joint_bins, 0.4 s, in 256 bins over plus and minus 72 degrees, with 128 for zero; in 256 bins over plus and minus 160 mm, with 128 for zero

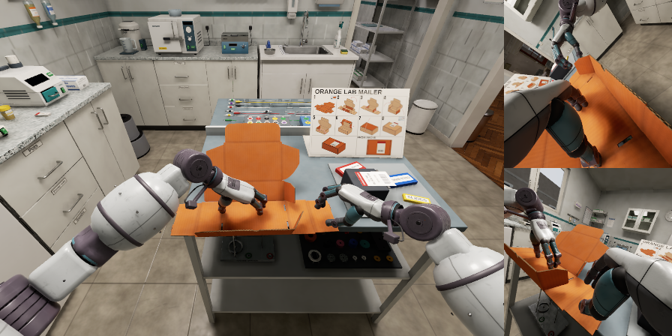R joints 29 44 -9 112 73 -43 -10, 677 -229 908, 25 48 -84, 80 38 45, 37, tips 21 30 153, 30 87 154, 6 87 154. L joints 64 31 -46 98 70 -69 -51, 720 36 872, 25 -2 -97, -1 100 -3, 104, tips 17 5 153, 28 -119 154, 6 -119 154. Torso joints 481. Base. Head 0 38. Camera 198 0 1458, 79 0 -61, 0 -100 0

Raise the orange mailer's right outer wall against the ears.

113 132 133 133 157 141 51 147 128 118 128 128 138 128 128 138 128 128 128 128 128 128 128 128 190 128 126 128 128 129 129 128 128 128 128 128 128 128 128 128
